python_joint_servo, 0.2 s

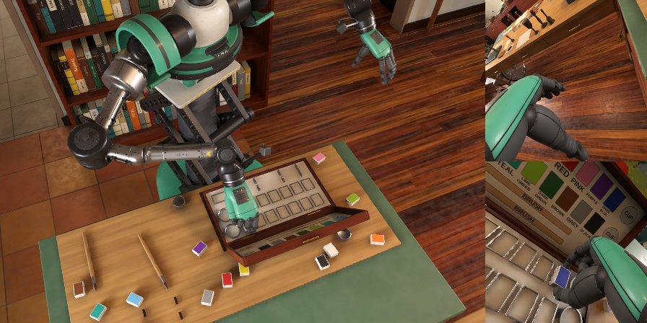R joints 63 69 -67 120 39 -78 76, 502 -281 39, 0 0 -100, 92 -39 0, 19, tips 14 23 125, 15 70 126, 6 45 63, -10 43 56, -22 42 51. L joints 94 94 -82 128 70 -63 39, 449 342 149, 1 0 -100, -100 -1 -1, 96, tips 15 12 123, 21 -106 124, 4 -106 125, -13 -107 122, -28 -104 102. Torso joints 240. Base. Camera 903 -722 1075, -42 44 -79, 72 69 0
right.servo_j([1.096, 1.198, -1.161, 2.094, 0.681, -1.353, 1.333])
right.gripper.move(0.019)
right.move_thumb(0.014, 0.023, 0.125)
right.move_index(0.015, 0.070, 0.126)
right.move_middle(0.006, 0.045, 0.063)
right.move_ring(-0.010, 0.043, 0.056)
right.move_little(-0.022, 0.042, 0.051)
left.servo_j([1.639, 1.647, -1.426, 2.239, 1.229, -1.105, 0.682])
left.gripper.move(0.096)
left.move_thumb(0.015, 0.012, 0.123)
left.move_index(0.021, -0.106, 0.124)
left.move_middle(0.004, -0.106, 0.125)
left.move_ring(-0.013, -0.107, 0.122)
left.move_little(-0.028, -0.104, 0.102)
torso.move(0.240)
base.move(0.000, 0.000, 0.000)

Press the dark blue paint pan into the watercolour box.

right.servo_j([1.115, 1.205, -1.141, 2.106, 0.711, -1.378, 1.317])
right.gripper.move(0.022)
right.move_thumb(0.014, 0.021, 0.125)
right.move_index(0.015, 0.071, 0.126)
right.move_ring(-0.011, 0.042, 0.056)
